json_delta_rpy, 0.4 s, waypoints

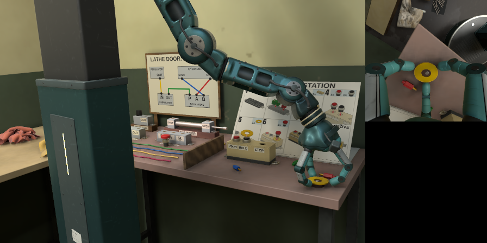R 302 -385 9, 0 0 -100, -26 96 0, 54, tips 0 -35 141, 30 18 141, -30 18 141. Base. Camera -522 -747 366, 68 70 -21, 71 -71 -6

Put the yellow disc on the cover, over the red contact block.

{"arm": {"position": {"x": 0.2, "y": -0.1, "z": 0.4}, "rotation": {"roll": -0.1, "pitch": -0.1, "yaw": 0.0}, "grip": 0.32, "thumb": {"thumb_x": 0.0, "thumb_y": 4.0, "thumb_z": -3.5}, "index": {"index_x": -4.5, "index_y": -2.5, "index_z": -4.0}, "middle": {"middle_x": 4.5, "middle_y": -2.5, "middle_z": -4.0}}}
